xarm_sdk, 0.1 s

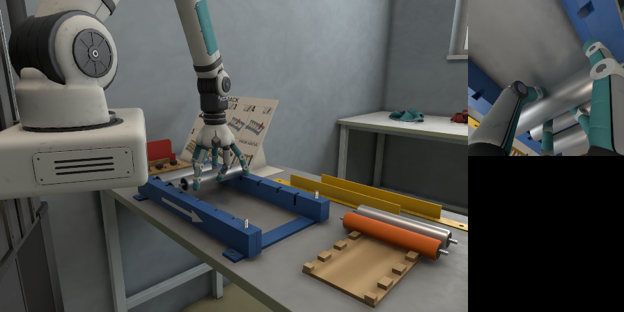R 347 305 83, 0 0 -100, -43 90 0, 51, tips 0 -12 145, 86 -28 146, 23 37 150, -23 38 150, -86 -28 146. Base. Camera 167 -577 378, 25 93 -26, 97 -26 -2
arm.set_servo_cartesian([347.4, 305.5, 83.1, 179.9, -0.1, -154.6])
arm.set_gripper_position(272)
arm.move_thumb(0.0, -12.0, 144.7)
arm.move_index(85.9, -27.7, 146.1)
arm.move_middle(22.9, 37.5, 150.4)
arm.move_ring(-23.0, 37.6, 150.4)
arm.move_little(-85.9, -27.7, 146.1)
base.move(0.0, 0.0, 0.0)

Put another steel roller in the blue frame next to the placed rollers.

arm.set_servo_cartesian([348.7, 304.5, 72.2, 179.8, -0.1, -154.6])
arm.set_gripper_position(191)
arm.move_thumb(0.0, 3.1, 135.8)
arm.move_index(85.6, -27.6, 146.2)
arm.move_middle(19.6, 25.7, 148.5)
arm.move_ring(-19.9, 26.2, 148.5)
arm.move_little(-85.6, -27.6, 146.2)
